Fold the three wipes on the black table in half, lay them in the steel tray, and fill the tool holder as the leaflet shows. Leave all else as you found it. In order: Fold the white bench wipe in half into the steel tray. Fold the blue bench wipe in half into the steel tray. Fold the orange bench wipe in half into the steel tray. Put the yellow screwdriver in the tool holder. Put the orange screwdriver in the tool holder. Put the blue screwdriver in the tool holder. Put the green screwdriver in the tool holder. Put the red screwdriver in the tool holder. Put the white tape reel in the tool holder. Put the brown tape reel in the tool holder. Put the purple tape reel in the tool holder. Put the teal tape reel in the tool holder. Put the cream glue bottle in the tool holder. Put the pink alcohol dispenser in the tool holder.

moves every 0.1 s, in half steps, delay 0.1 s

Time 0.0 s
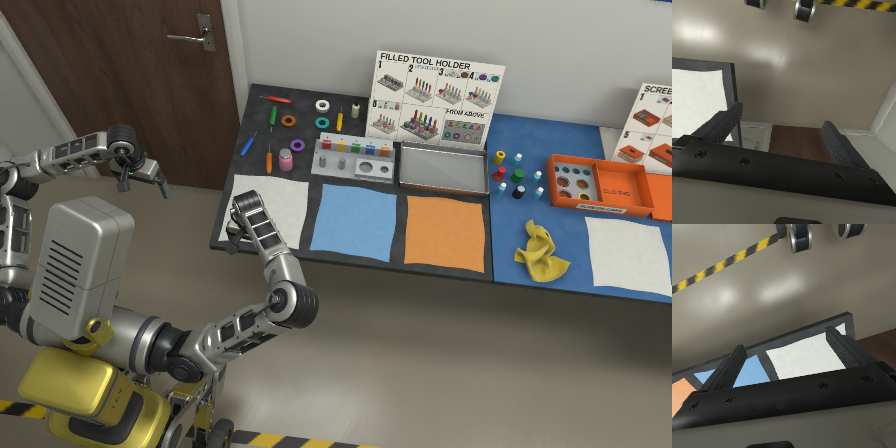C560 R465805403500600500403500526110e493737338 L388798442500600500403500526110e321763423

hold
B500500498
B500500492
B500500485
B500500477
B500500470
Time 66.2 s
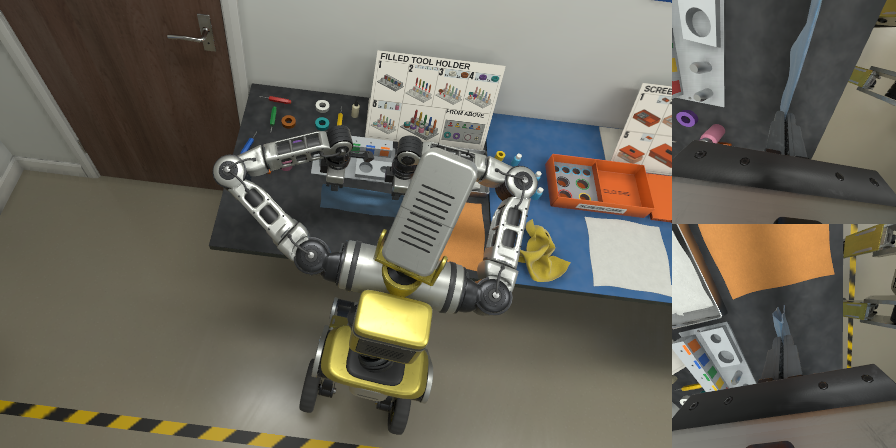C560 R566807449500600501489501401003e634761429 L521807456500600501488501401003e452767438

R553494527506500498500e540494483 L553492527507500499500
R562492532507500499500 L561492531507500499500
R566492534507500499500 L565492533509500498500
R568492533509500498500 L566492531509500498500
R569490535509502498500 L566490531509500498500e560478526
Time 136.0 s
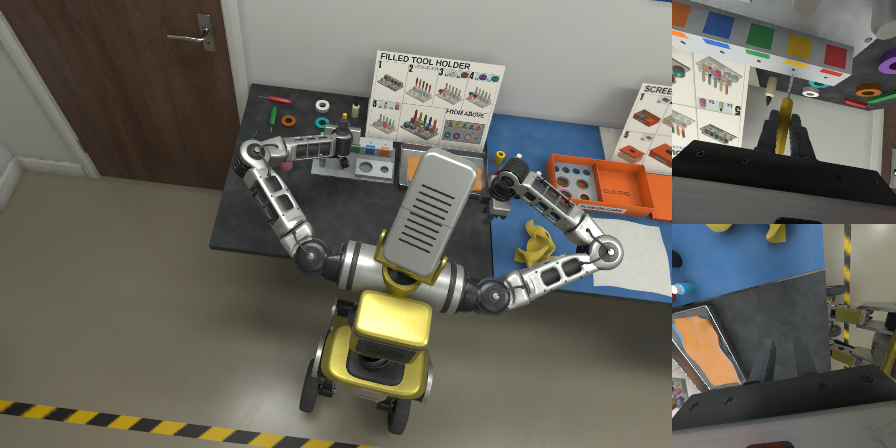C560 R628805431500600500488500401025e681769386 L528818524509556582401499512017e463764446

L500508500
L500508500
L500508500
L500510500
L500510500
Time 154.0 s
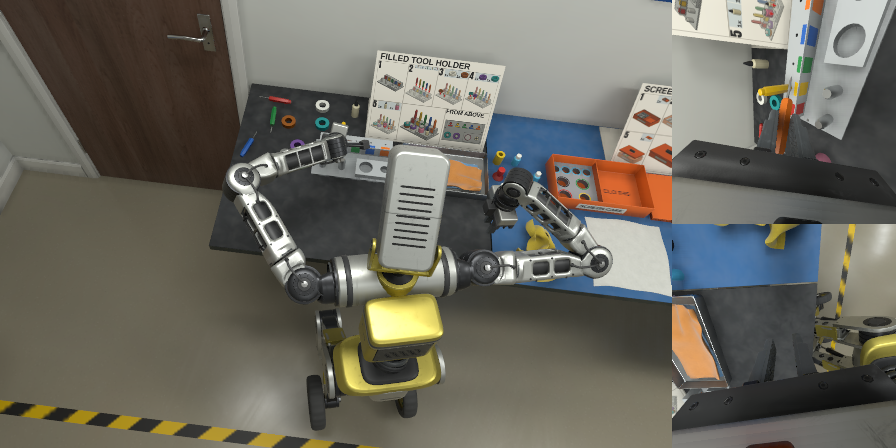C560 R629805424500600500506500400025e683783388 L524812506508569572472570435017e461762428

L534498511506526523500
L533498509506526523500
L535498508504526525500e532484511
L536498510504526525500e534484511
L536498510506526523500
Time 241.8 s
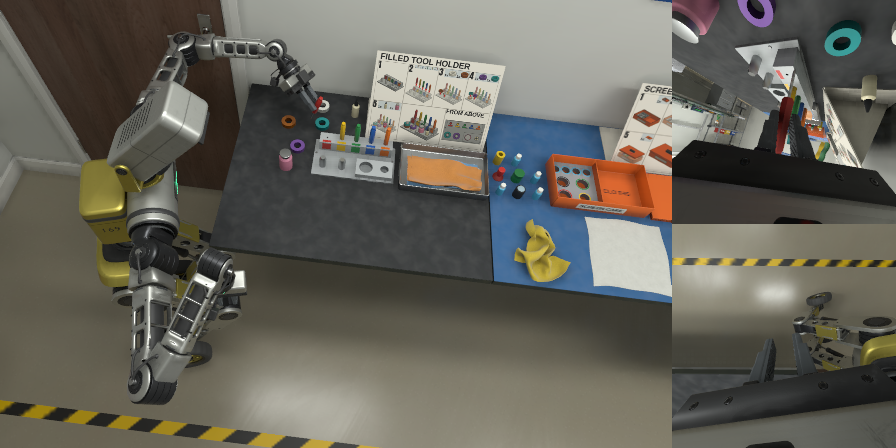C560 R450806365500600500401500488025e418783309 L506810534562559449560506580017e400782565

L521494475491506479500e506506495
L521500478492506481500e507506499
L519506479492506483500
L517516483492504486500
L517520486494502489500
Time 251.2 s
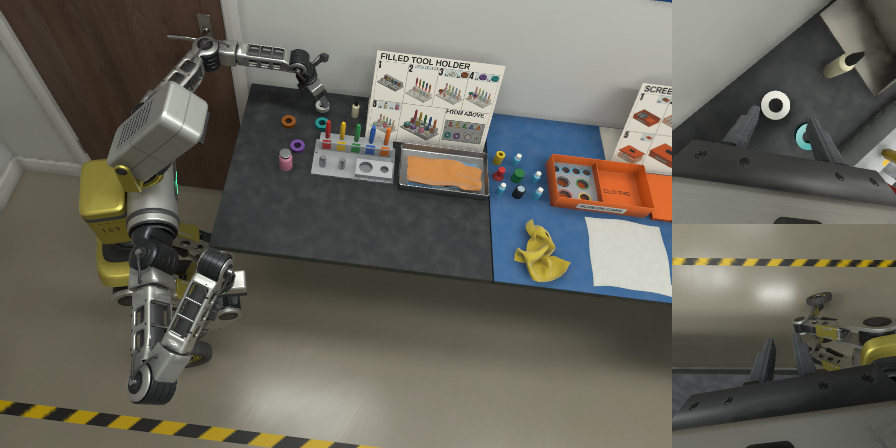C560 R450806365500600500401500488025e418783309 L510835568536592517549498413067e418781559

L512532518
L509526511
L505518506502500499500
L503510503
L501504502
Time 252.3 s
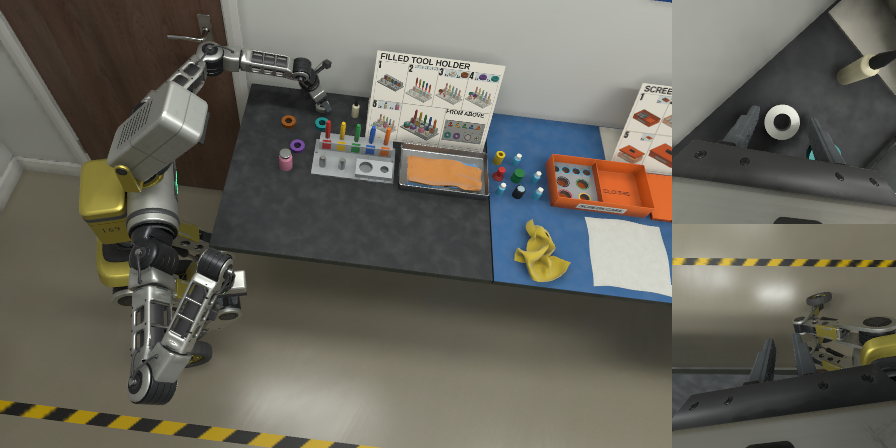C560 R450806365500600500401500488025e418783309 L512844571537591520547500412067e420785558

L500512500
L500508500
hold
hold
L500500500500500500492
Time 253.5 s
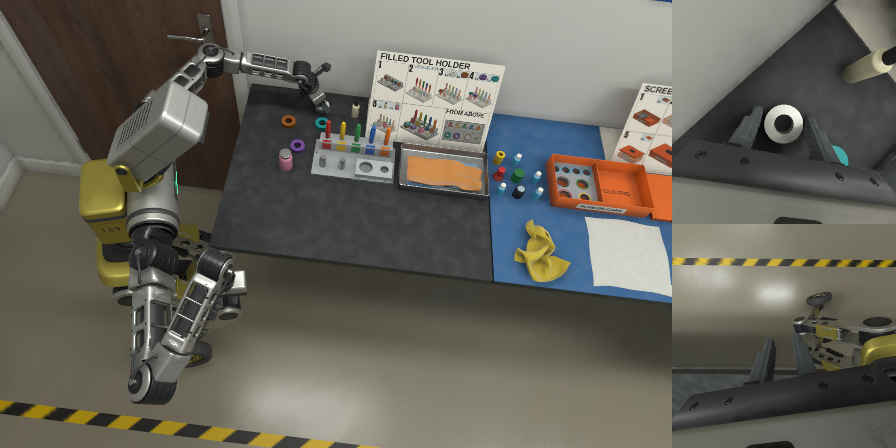C560 R450806365500600500401500488025e418783309 L512847571538591520547499412048e420785558

L500500500500500500490
L500500500500500500490
L500500500500500500490
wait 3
L500498500
L500494500
L499488498
L499482496
L501474494
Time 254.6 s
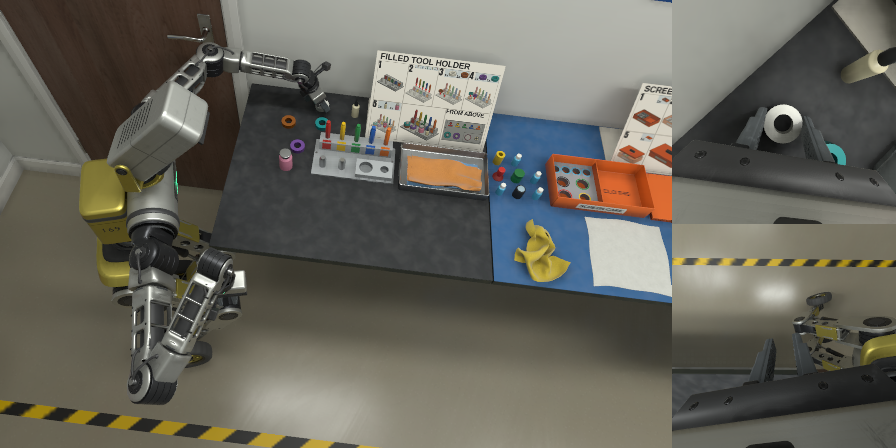C560 R450806365500600500401500488025e418783309 L512844571537591520547500412048e420785558

L501466492500502500500
L501458489
L502452483500502500500
L504446476500504500500
L503442472500506500500e503472497
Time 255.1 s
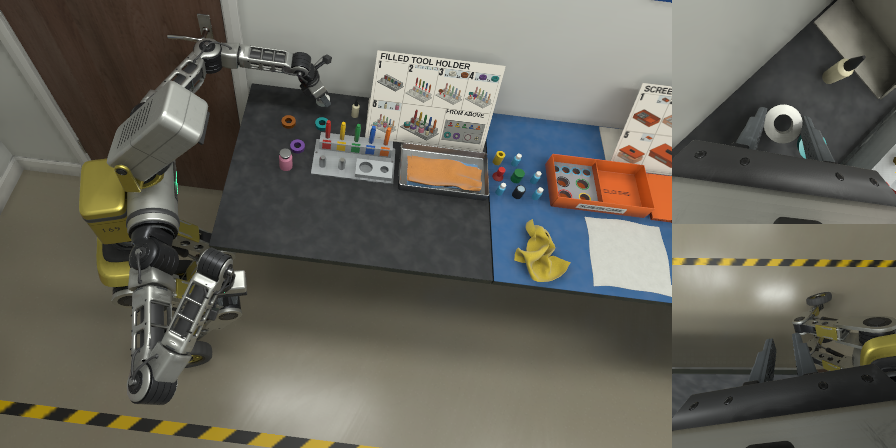C560 R450806365500600500401500488025e418783309 L513832567538590519546500411048e419780558

L505440468500508500500
L505438465501508502500
L506438462498508501500
L506440459498508501500
L509444457500510500500
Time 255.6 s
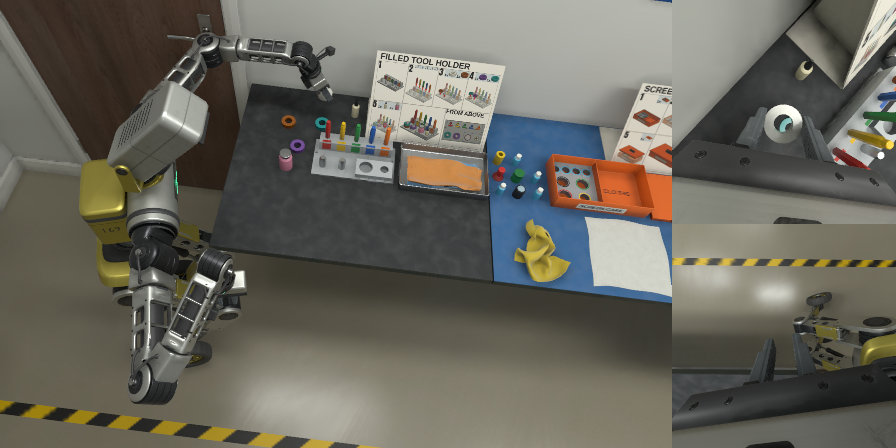C560 R450805365500600500401500488025e418783309 L514815557539591516539500408048e421774556

L511448453500510500500
L513460449500510500500
L515470445500510500500
L517478438500510500500
L519486431500510500500
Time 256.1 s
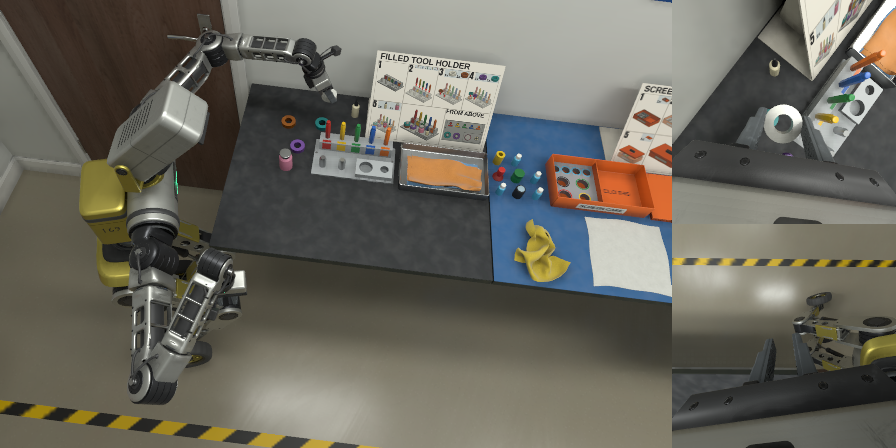C560 R450805365500600500401500488025e418783309 L518805542540591512529500404048e427769552

L519492428500510500500
L521496427500512500500
L522498428500512500500e527488473
L520502430500510500500
L519508434499508498500
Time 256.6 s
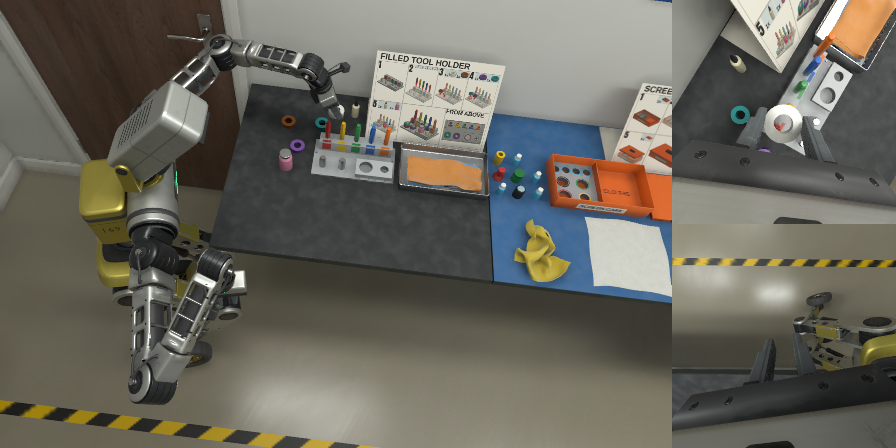C560 R450805365500600500401500488025e418783309 L523804522541591508519500402048e435766545

L518518437499508498500
L516526443500506500500
L514534450500504500500
L512544457
L510550464500502500500
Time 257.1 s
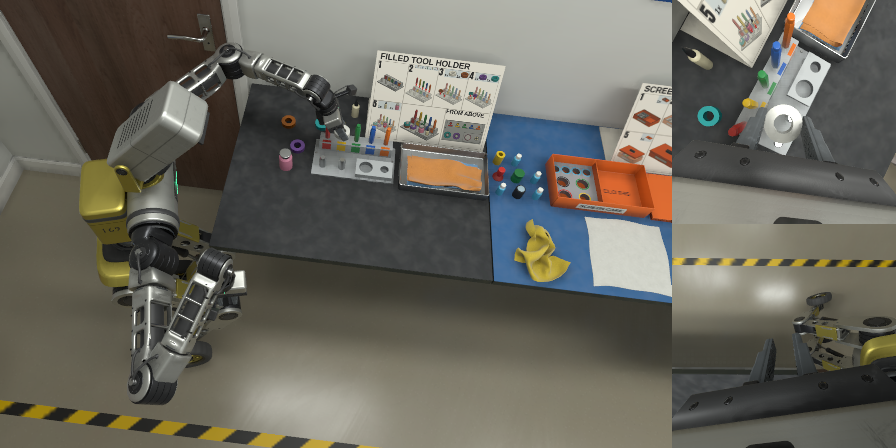C560 R450806365500600500401500488025e418783309 L528812507542591506515500401048e442769539

L507550471
L505548481
L504544489
L501542494
L500538497
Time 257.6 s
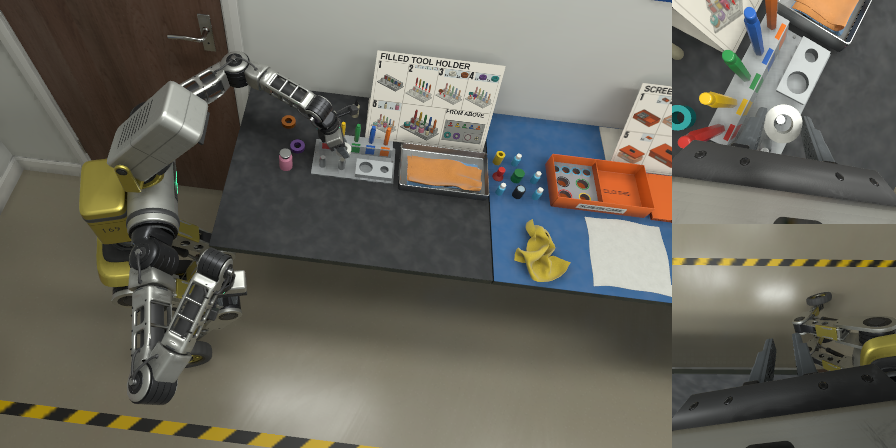C560 R450806365500600500401500488025e418783309 L529825502542591506514500401048e445775537

L500534500
L500526500
L500518500
L500512500
L500510500
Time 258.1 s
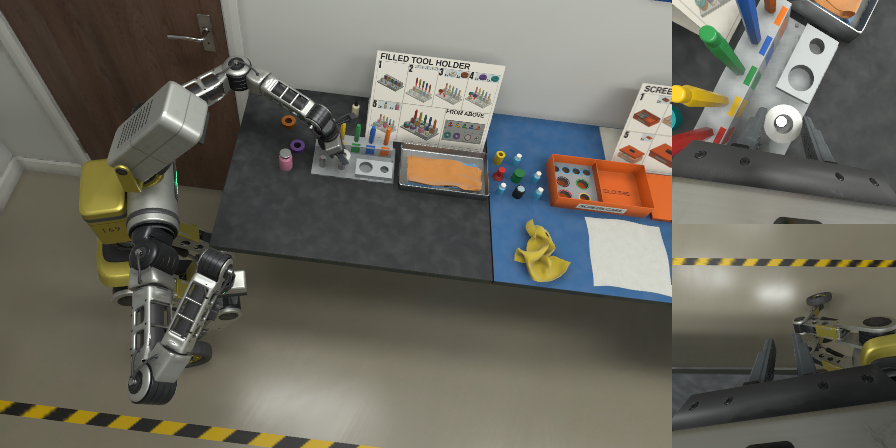C560 R450806365500600500401500488025e418783309 L529832502542591506514500401048e445778537

hold
hold
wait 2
L500502503
L500506503
L501508502
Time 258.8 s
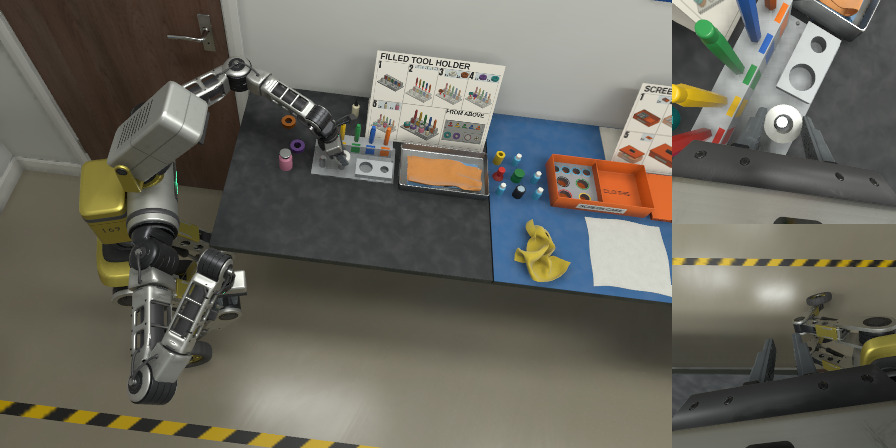C560 R450806365500600500401500488025e418783309 L529833502542591506514500401048e445779537

L500508500
L500510500
L500512500
L500512500
L500512500
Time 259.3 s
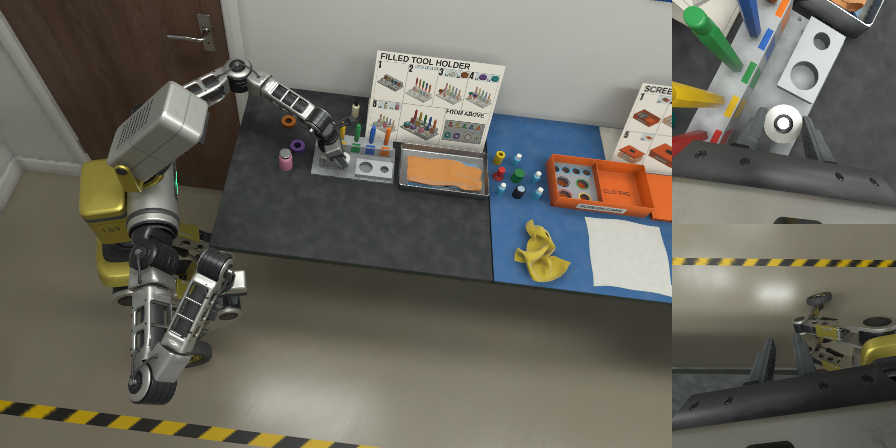C560 R450806365500600500401500488025e418783309 L529836502542591506514500401048e445780537

L500510500
L500510500
L500510500
L500512500
L500512500
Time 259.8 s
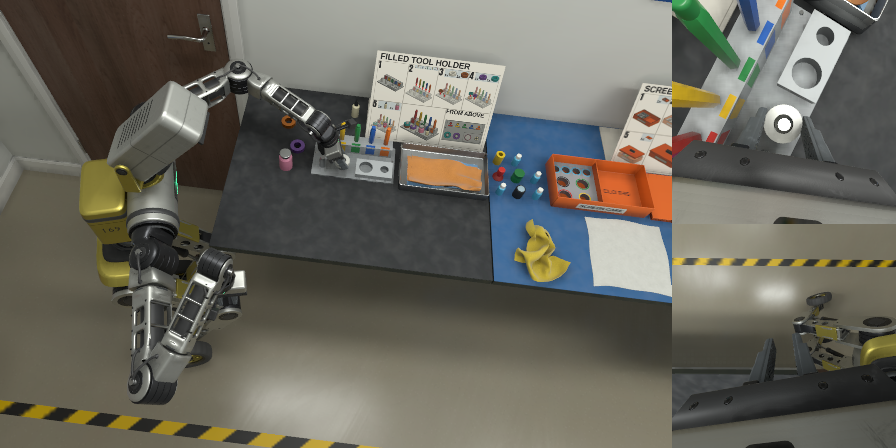C560 R450806365500600500401500488025e418783309 L529839502542591506514500401048e445781537

L500510500
L500510500
L500512500
L500512500
L500510500
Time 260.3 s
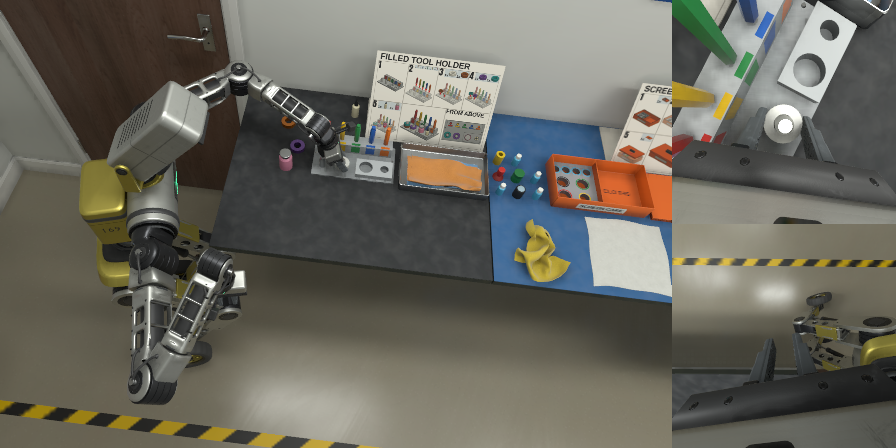C560 R450806365500600500401500488025e418783309 L529842502542591506514500401048e445783537

L500510500
L500510500
L500508500
L500506500
L500504500
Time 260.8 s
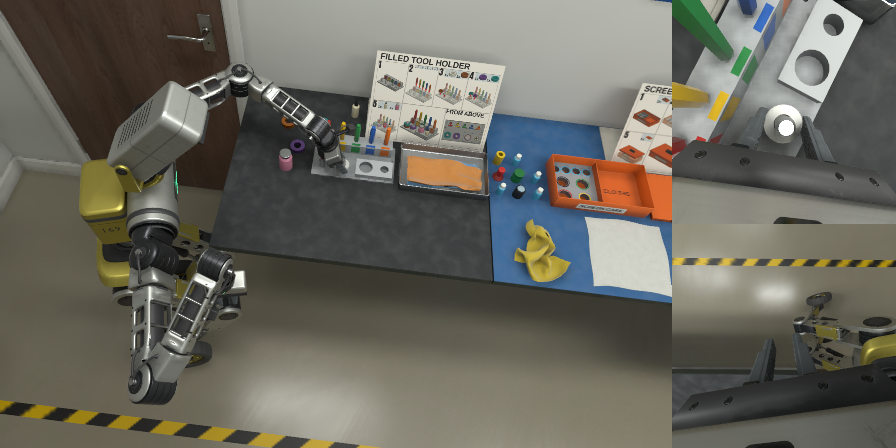C560 R450806365500600500401500488025e418783309 L529844502542591506514500401048e445784537

hold
L500502500
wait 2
L500502500500500500516
hold
L500500500
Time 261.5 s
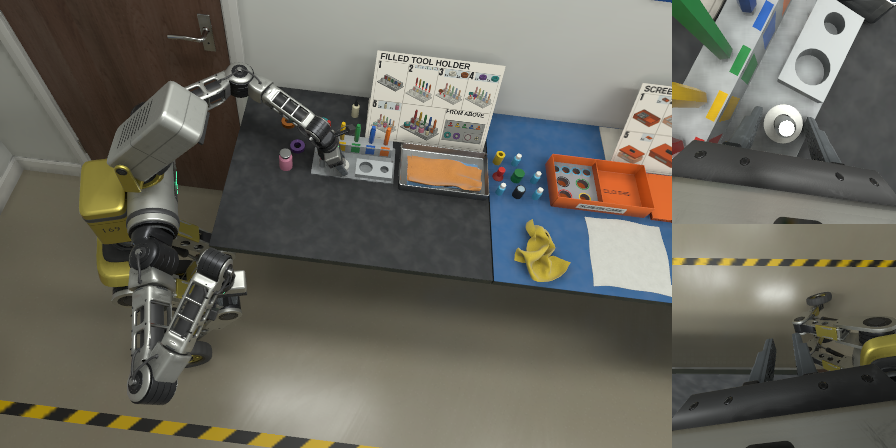C560 R450806365500600500401500488025e418783309 L529845502542591506514500401064e445784537

hold
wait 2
L500494500
L500488500500500500505
L500480500e502486499
L498474501500500500497e497478503
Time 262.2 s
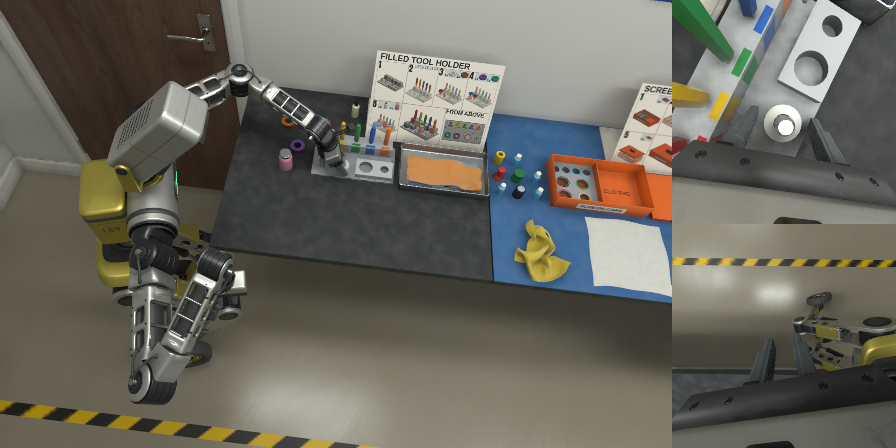C560 R450805365500600500401500488025e418783309 L529842502542591506514500401069e445783537

L496462501e495476504
L491454502e495482507
L483450504e487480516
L471450508e478472523
L456456512
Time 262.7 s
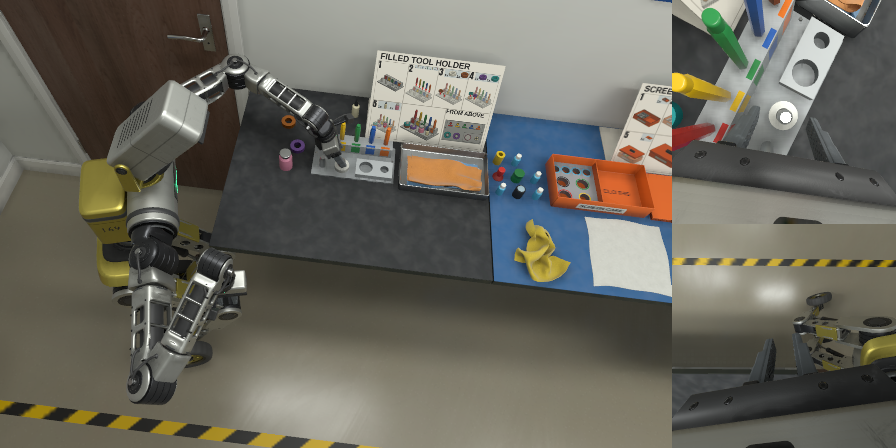C560 R450806365500600500401500488025e418783309 L525830503542590506514500401066e442776540

L446462515
L436466523
L431474530
L433482538
L435490547
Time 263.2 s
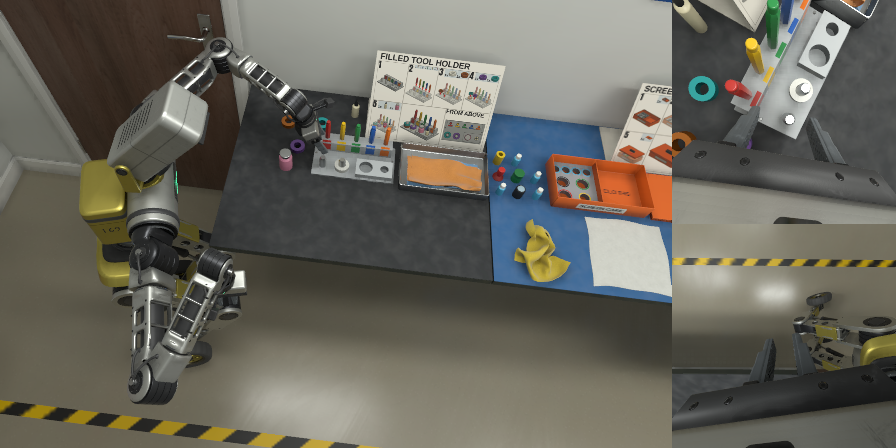C560 R450806365500600500401500488025e418784309 L508822510542590506514500401066e428773552

L438498557
L443504564
L449510567
L451514570
L454518570501498502500
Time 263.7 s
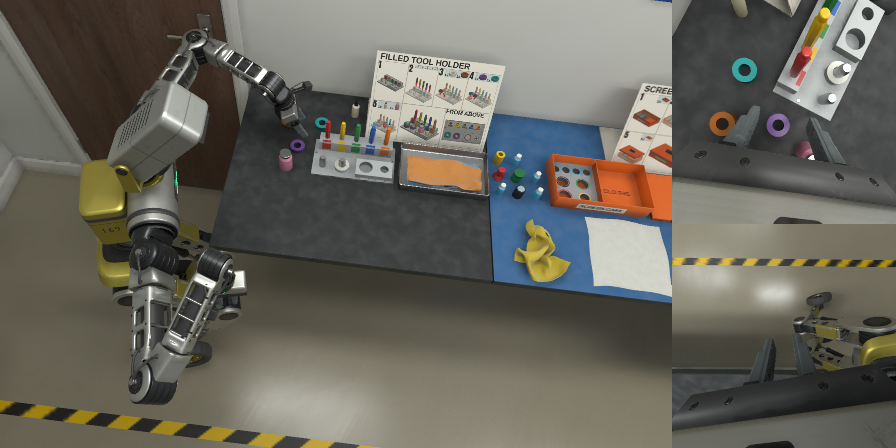C560 R450806365500600500401500488025e418784309 L492823528542590506514500401066e407777563

L460522571
L467528568
L473534563
L481540553
L487542544
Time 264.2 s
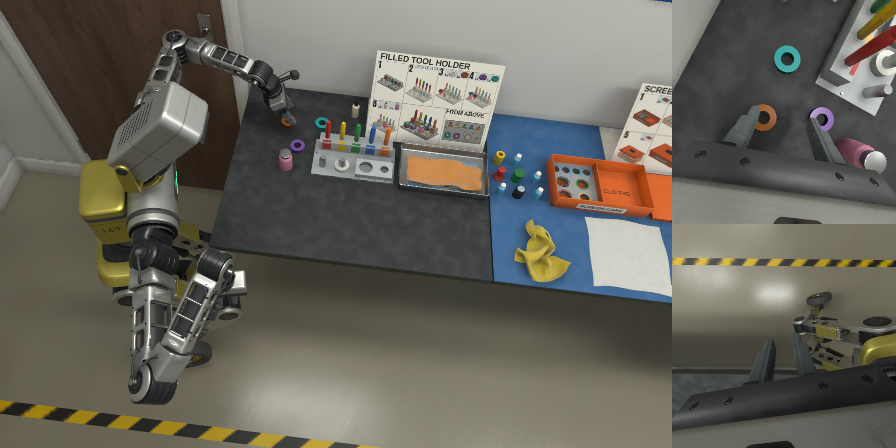C560 R450805365500600500401500488025e418784309 L484831546542591506515500401066e392782566

L491540530
L494536518
L498528510
L498522504e499498498
L500514500e500496497
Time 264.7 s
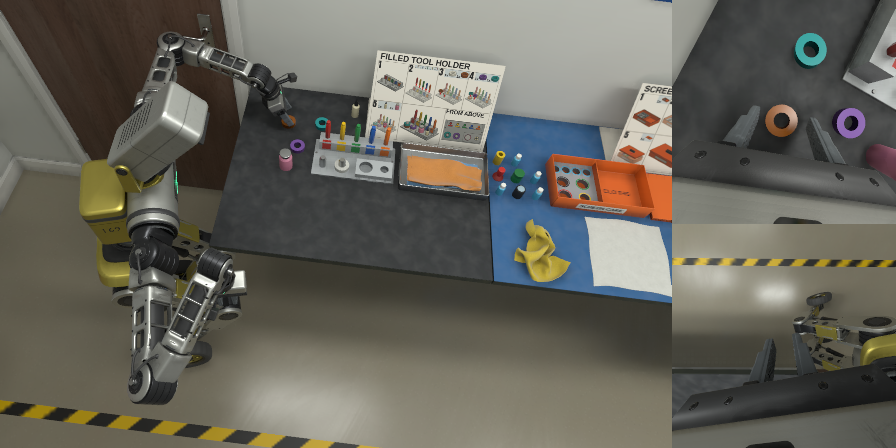C560 R450805365500600500401500488025e418783309 L482840551542591506515500401066e390783566

L502508499e503498500
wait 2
L500500500
hold
L500502500
L498510501
L498520501500502500500
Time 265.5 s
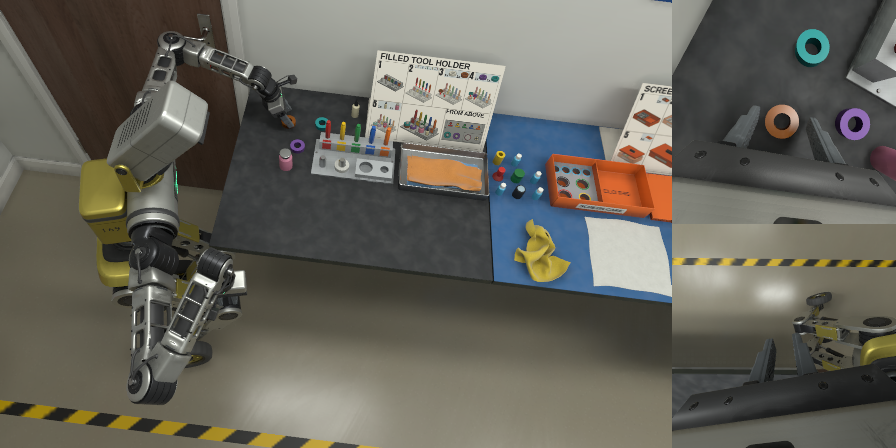C560 R450806365500600500401500488025e418783309 L482842550542591506515500401066e390783566

L500522503
L500518500
L500512500
L500508500
hold
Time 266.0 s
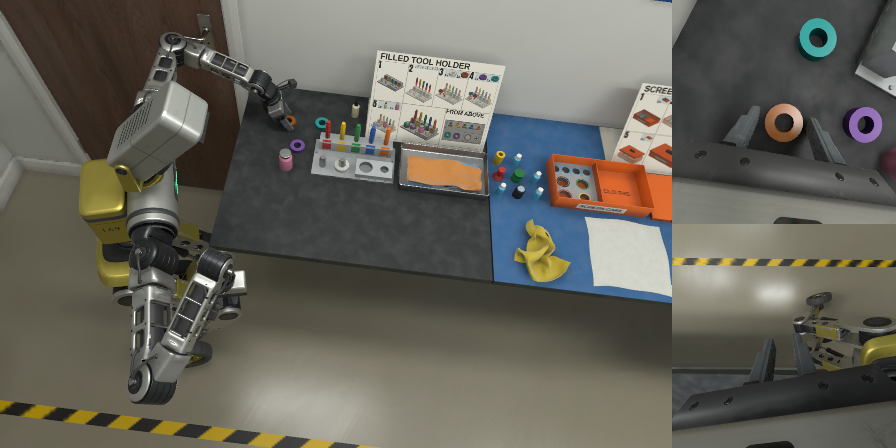C560 R450806365500600500401500488025e418783309 L482846551542591506514500401066e391784566

hold
L500500500500500500492
hold
hold
hold
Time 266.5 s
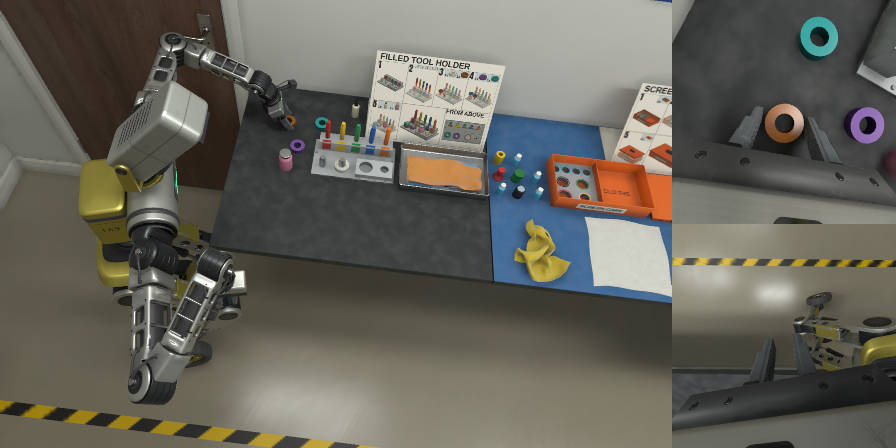C560 R450806365500600500401500488025e418783309 L482847551542591506514500401058e391784566

L500500500500500500460
L500500500500500500460
L500500500500500500490
L500500500500500500490
L500500500500500500490
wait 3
L500496500
L500492500
L502488499
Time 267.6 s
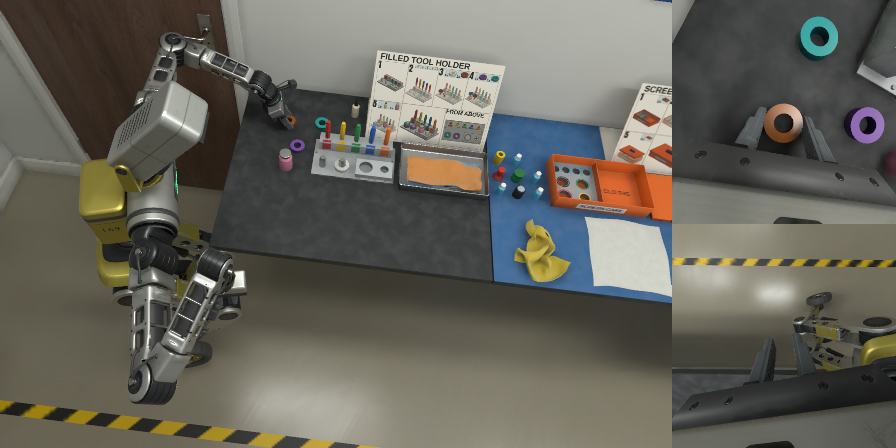C560 R450806365500600500401500488025e418783309 L482846551542591506514500401049e390784566

L500482497
L502474496
L502466493
L505462483
L508460475
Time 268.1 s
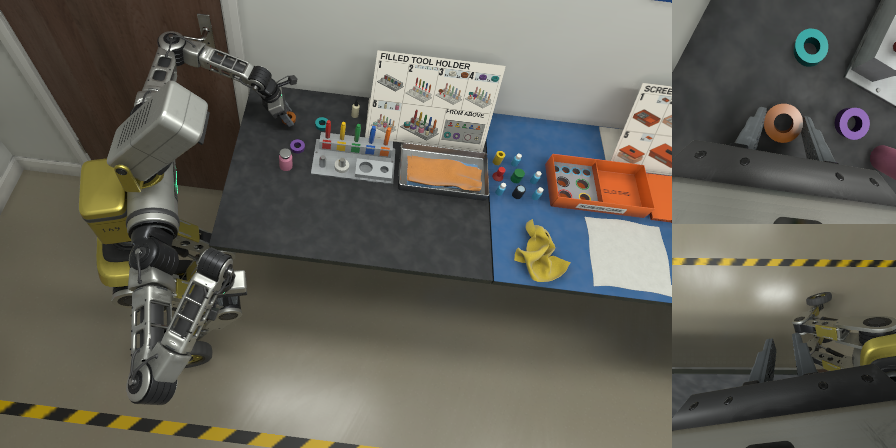C560 R450806365500600500401500488025e418783309 L482839549542591506514500401049e391782566

L511458466
L515458457
L520458448
L522462441e547480491
L525468439e550476488
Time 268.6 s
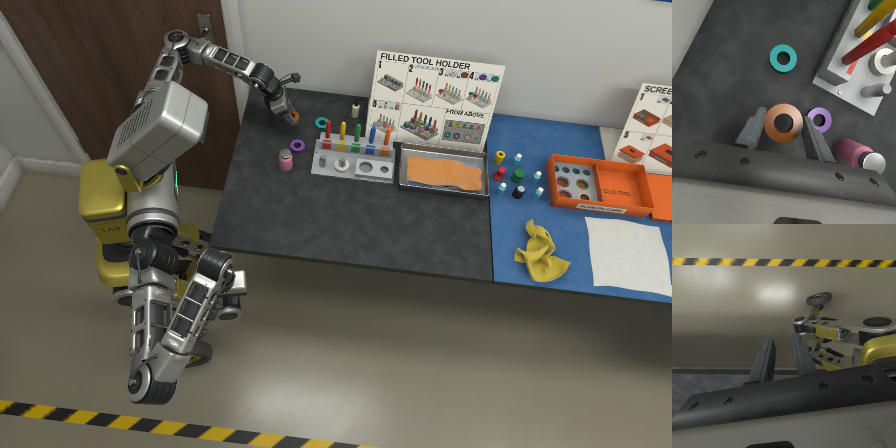C560 R450806365500600500401500488025e418783309 L487828538542591506514500401049e400779565

L530476438
L534482437
L537488437
L540492437
L542496441
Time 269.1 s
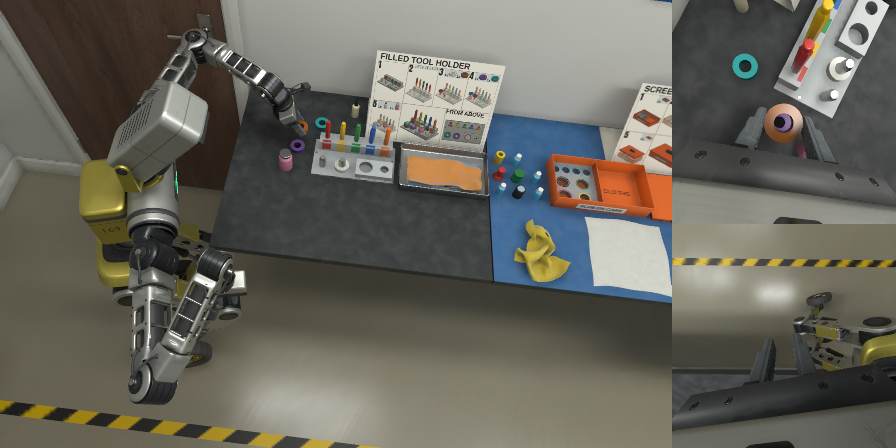C560 R450805365500600500401500488025e418783309 L496822520542591506514500401049e417775559

L543504445
L545510451e555492466
L546516461499500498500
L540522470
L531526481
